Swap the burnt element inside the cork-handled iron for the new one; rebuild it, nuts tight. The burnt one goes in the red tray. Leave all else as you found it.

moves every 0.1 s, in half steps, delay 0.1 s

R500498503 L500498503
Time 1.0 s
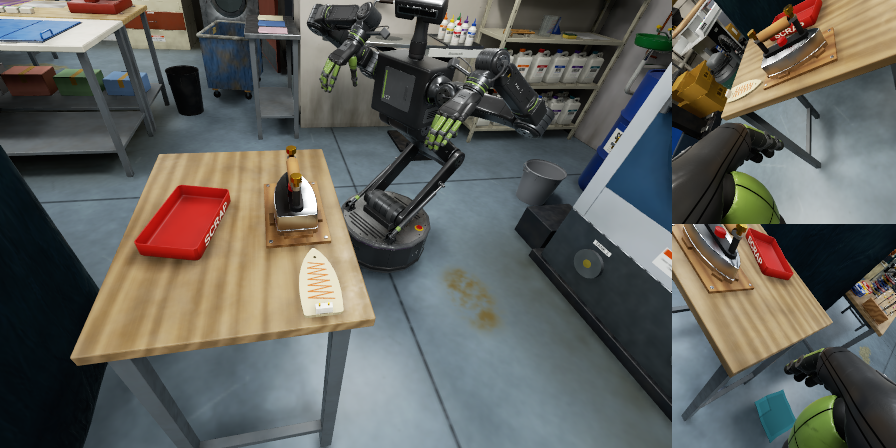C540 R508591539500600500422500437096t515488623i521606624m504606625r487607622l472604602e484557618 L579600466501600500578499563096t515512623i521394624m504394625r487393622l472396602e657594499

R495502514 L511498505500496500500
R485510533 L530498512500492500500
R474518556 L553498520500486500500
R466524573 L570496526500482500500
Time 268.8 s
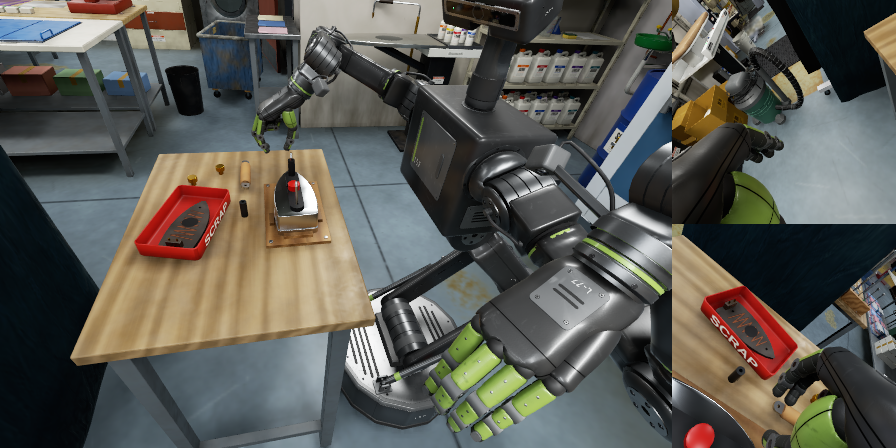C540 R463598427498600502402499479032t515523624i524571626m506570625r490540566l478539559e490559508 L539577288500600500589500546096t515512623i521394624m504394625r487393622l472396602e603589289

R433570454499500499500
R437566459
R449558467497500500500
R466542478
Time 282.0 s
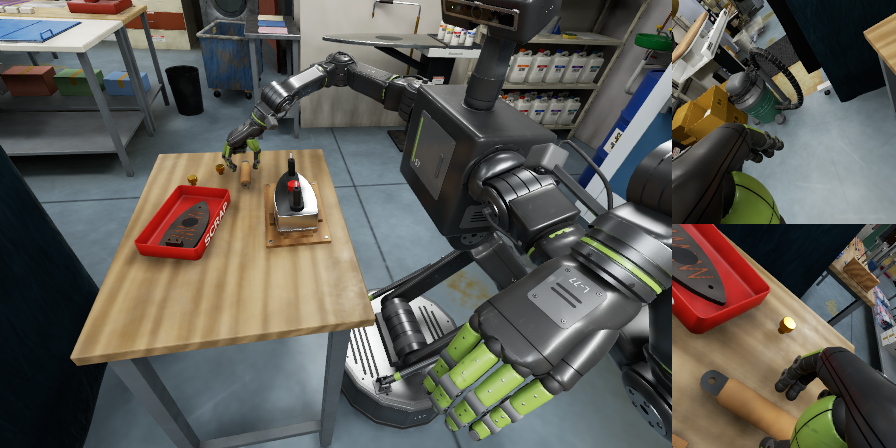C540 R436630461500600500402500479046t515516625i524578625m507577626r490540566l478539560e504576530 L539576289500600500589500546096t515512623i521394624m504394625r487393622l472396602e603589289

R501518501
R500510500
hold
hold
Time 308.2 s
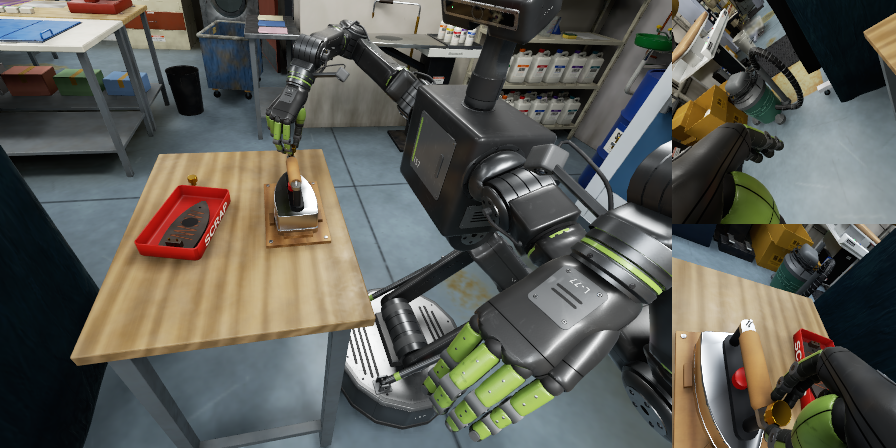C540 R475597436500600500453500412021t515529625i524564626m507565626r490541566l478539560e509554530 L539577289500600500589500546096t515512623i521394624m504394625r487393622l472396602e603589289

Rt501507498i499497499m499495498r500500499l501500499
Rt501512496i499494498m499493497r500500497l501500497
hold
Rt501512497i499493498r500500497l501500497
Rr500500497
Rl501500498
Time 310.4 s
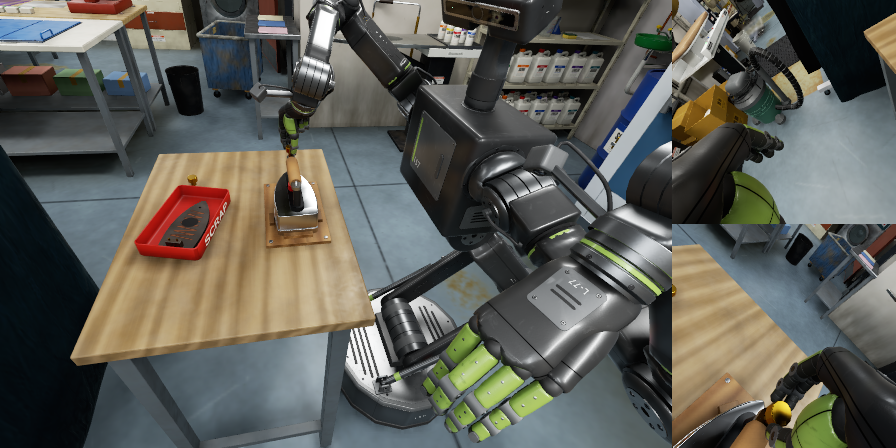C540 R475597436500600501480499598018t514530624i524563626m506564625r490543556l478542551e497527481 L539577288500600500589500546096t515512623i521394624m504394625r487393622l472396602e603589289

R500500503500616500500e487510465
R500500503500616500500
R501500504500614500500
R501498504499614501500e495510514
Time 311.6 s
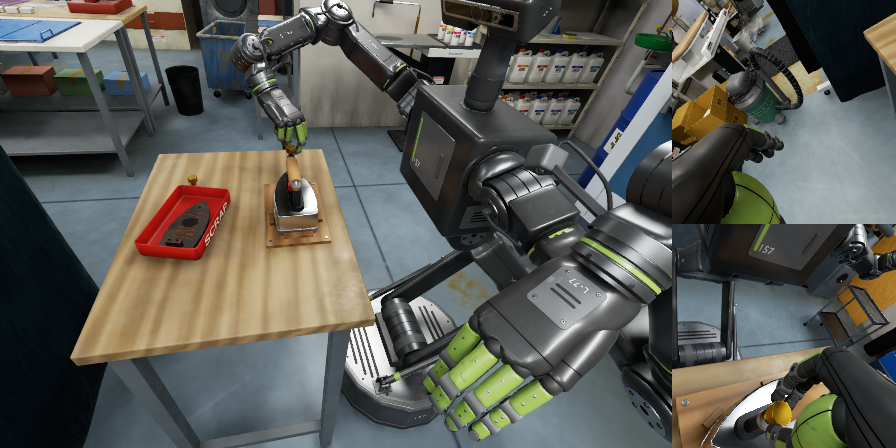C540 R475598436500600501567500426018t514530624i524563626m506564625r490543556l478542551e499541511 L539576289500600500589500546096t515512623i521394624m504394625r487393622l472396602e603589289

R500500503499598501500e553502568
R501500501500576500500e540508550
R501500501500546500500
hold
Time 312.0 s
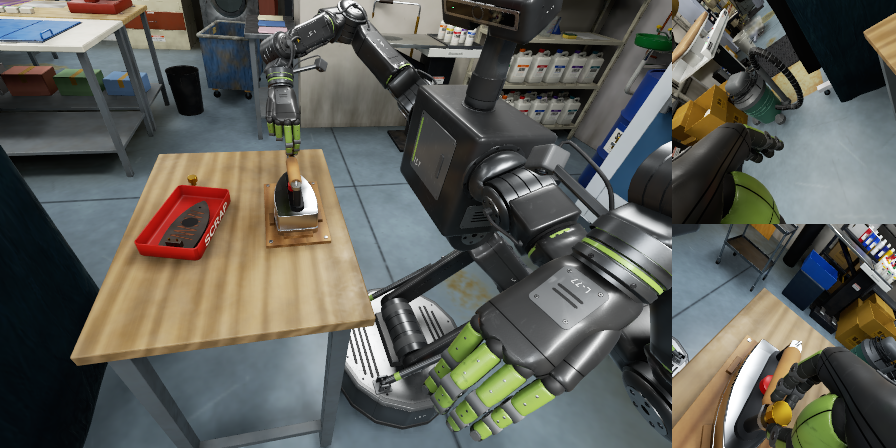C540 R475598436500600500516500401018t514530624i524563626m506564625r490543556l478542551e508542522 L539576289500600500589500546096t515512623i521394624m504394625r487393622l472396602e603589289

R499500501500504500500
hold
Rt502515495i499492497m500493497
R499500501500498500500t501507498i499496499m500496499e496508501
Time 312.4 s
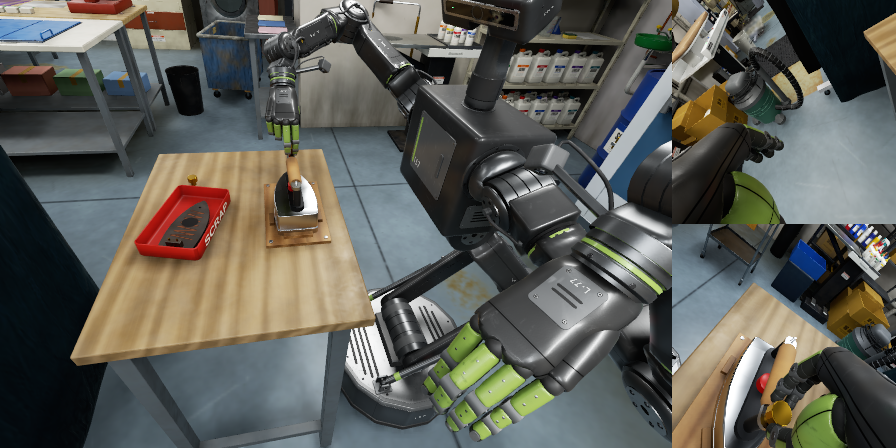C540 R475598436500600500514500401018t514530624i524563626m506564625r490543556l478542551e509542523 L539576289500600500589500546096t515512623i521394624m504394625r487393622l472396602e603589289

R499500501500496500500t500499500i500501500m500501500e493514502
R500500503500486500500t500498500i500503500m500503500e487518499
R500500503500474500500t500496500i500504500m500504500
R499500501500456500500t500494500i500507500m500506500r500499502l501499502
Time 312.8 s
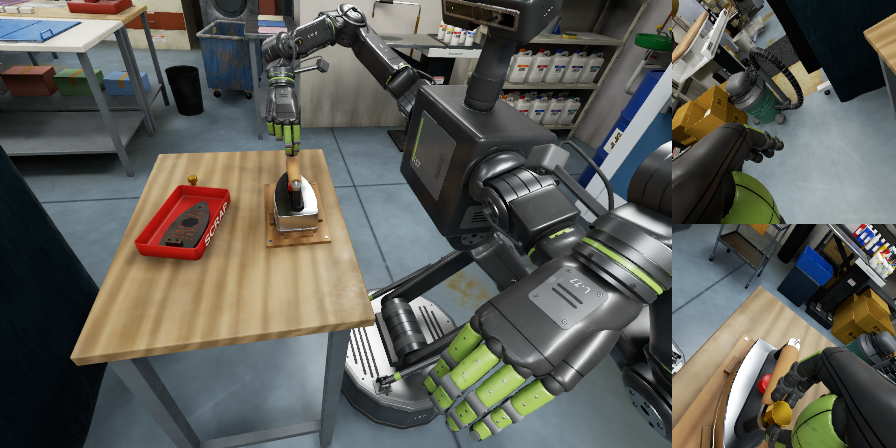C540 R475598436500600500524500403024t514527624i524566626m506567625r490543556l478542551e506545522 L539576289500600500589500546096t515512623i521394624m504394625r487393622l472396602e603589289

R499498501500438500500i500505500m500504500r500499504l500499503
R500498500500420500500t501498500r501497505l501498505
R500500500500402500500r500499506l500499503
R500500500500392500500l501498503
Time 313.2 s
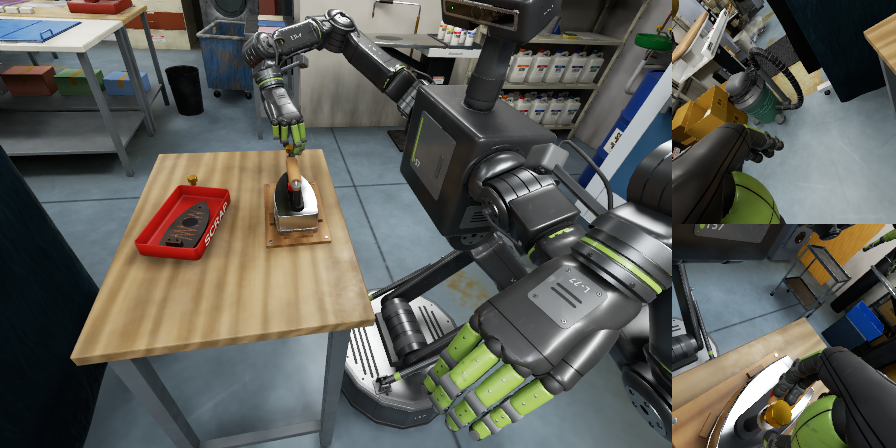C540 R475598436500600500574500433033t515523624i524571626m506571625r490540562l478540556e496548511 L539576289500600500589500546096t515512623i521394624m504394625r487393622l472396602e603589289

R500500500500390500500i500499500r500501503l501499503e455496412
R500498500500388500500r500500502
R501498501501388501500r500500502
R500500503501390501500l500500501e487478424
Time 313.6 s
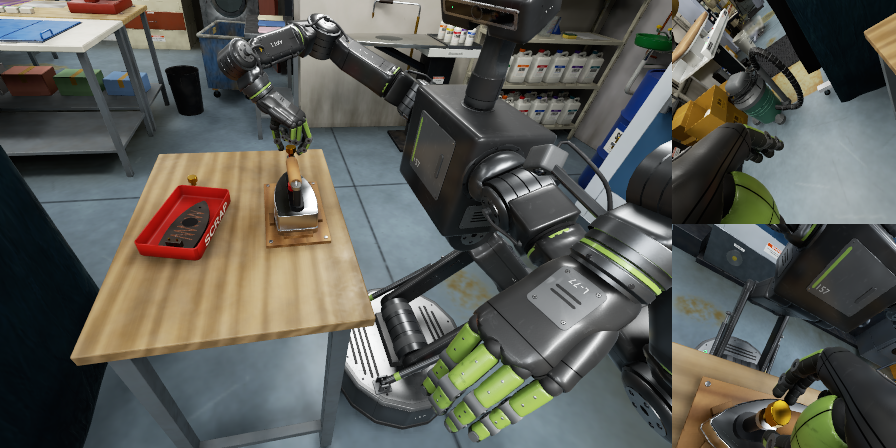C540 R475598436500600500600500509032t515523624i524570626m506571625r490541565l479539558e487548493 L539577288500600500589500546096t515512623i521394624m504394625r487393622l472396602e603589289

R500498503501388501500l500500501e509444425
R501496501500388500500e526424430
R503498503500388500500e530434446
R503498503500390500500e531448468
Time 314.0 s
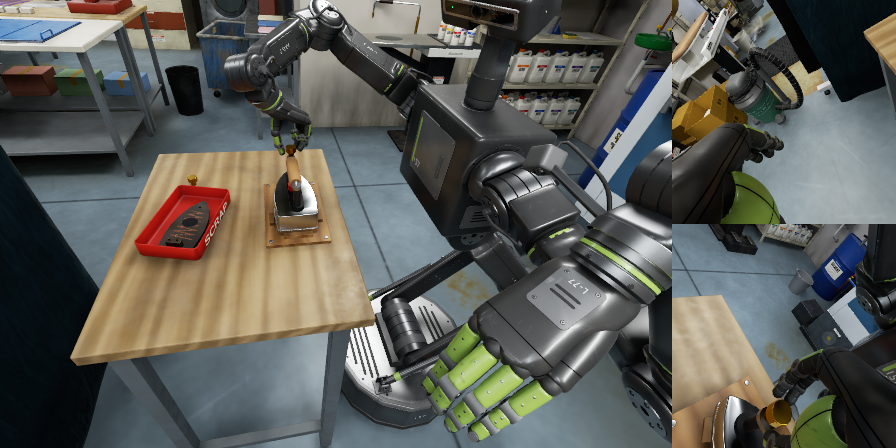C540 R475598436500600500560500580032t515523624i524570626m506571625r490541566l479539559e491535480 L539577288500600500589500546096t515512623i521394624m504394625r487393622l472396602e603589289

R503498503500390500500e536448482
R500498503500390500500e531458502
R500498503500390500500
R501498501500388500500e515490548
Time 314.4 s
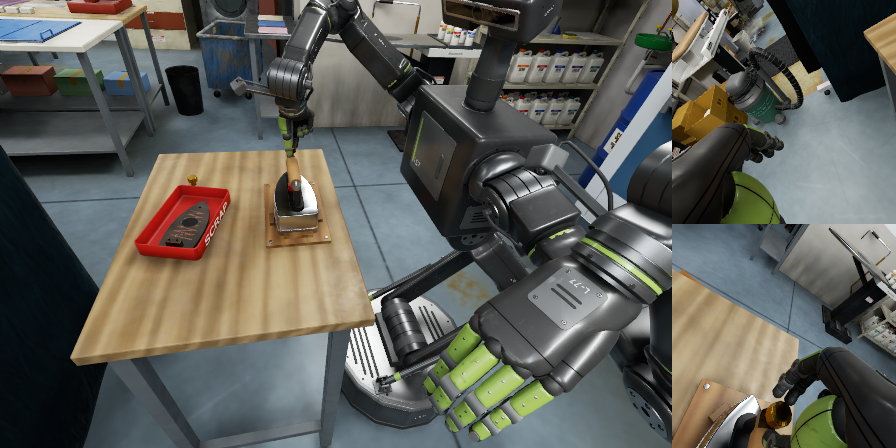C540 R475598436500600501481499598032t515523624i524570626m506571625r490541566l479539559e497527481 L539577288500600500589500546096t515512623i521394624m504394625r487393622l472396602e603589289

R503500503500390500500
R500500503499390499500e515506576
R500498503499390499500
R501498501500390500500
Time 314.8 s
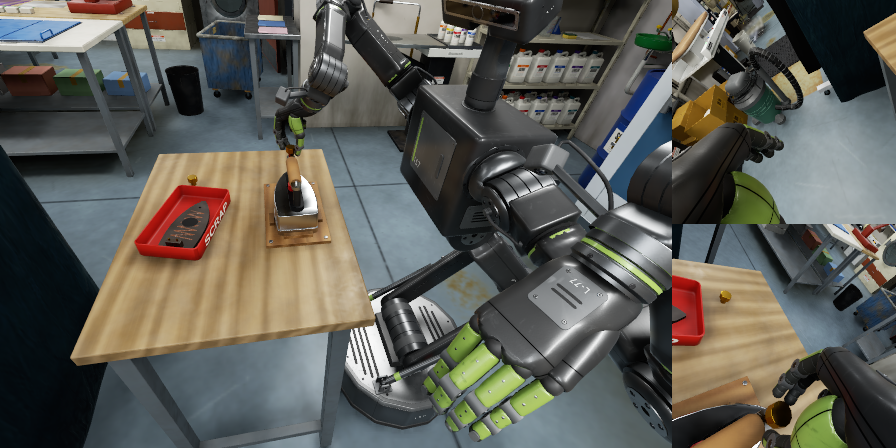C540 R475598436500600500414500551032t515523624i524570626m506571625r490541566l479539559e500529497 L539576289500600500589500546096t515512623i521394624m504394625r487393622l472396602e603589289

R500500503500392500500
R500500503500390500500
R500498503500392500500
R499498504500398500500
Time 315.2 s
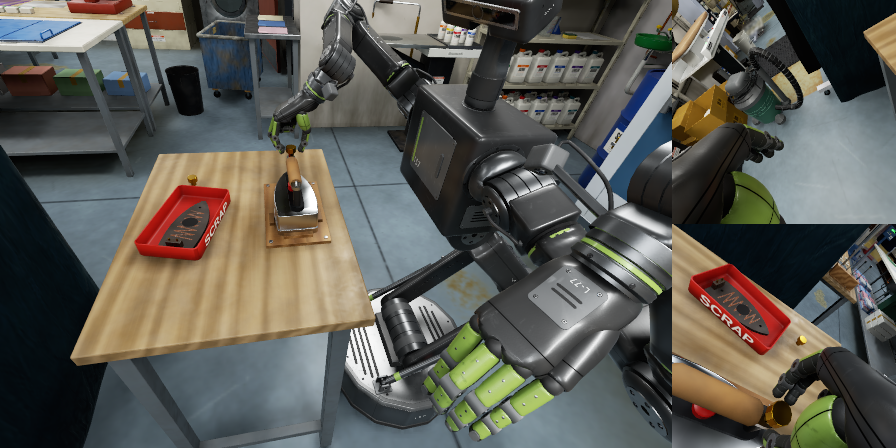C540 R475598436500600501404500473032t515523624i524570626m506571625r490541566l479539559e505542520 L539576289500600500589500546096t515512623i521394624m504394625r487393622l472396602e603589289

R499500504499406499500
R499500501499412499500
R499500501497424500500
R497500503497442500500e506520511
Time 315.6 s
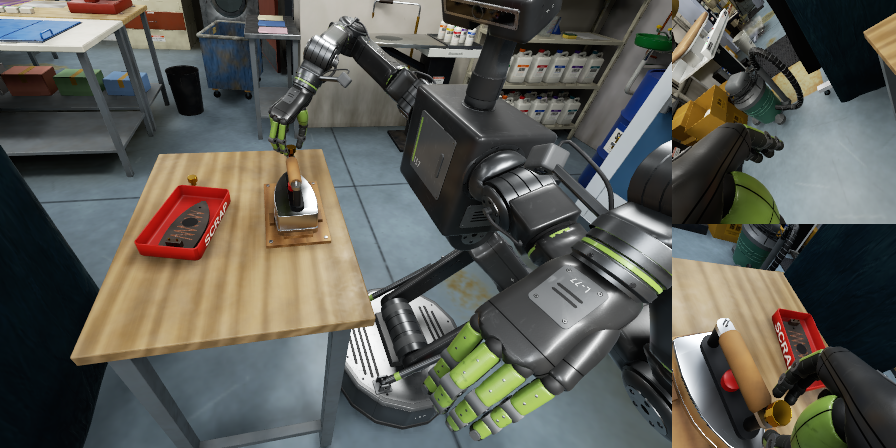C540 R475598436500600501441500420032t515523624i524570626m506571625r490541566l479539559e509554530 L539576289500600500589500546096t515512623i521394624m504394625r487393622l472396602e603589289

R497498503500468500500
R499498501500488500500
hold
hold
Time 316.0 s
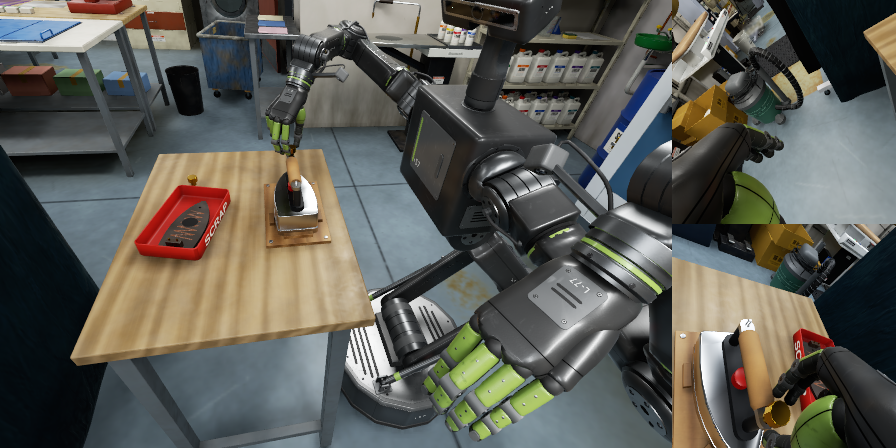C540 R475598436500600500453500412032t515523624i524570626m506571625r490541566l479539559e509555530 L539576289500600500589500546096t515512623i521394624m504394625r487393622l472396602e603589289

Rt500506500i500495500m500494500
Rt500510500m500490500
Rt500504500i500494500m500495500
Rt500499500i500494500m500495500
Rt500504499i500498500m500497499
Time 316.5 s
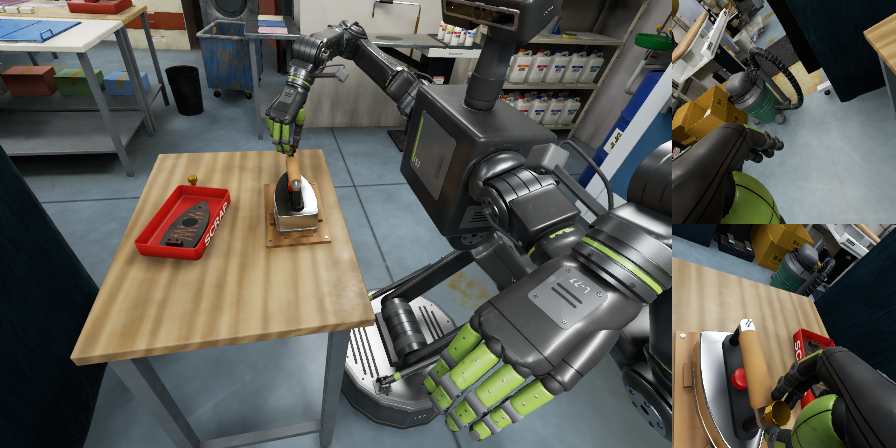C540 R475598436500600500453500412021t515527625i524564626m506564626r490541566l479539559e509555530 L539577289500600500589500546096t515512623i521394624m504394625r487393622l472396602e603589289

Rt501511497i499496498m500495497r500500498l500501498
R501500504t502517495i499494497m500493496r500500497l501500497
Rt501513497i499496499m500495498r500500497l501501497
Rt501511497i499495499r500500497l501501498
Rr500500497l501500498
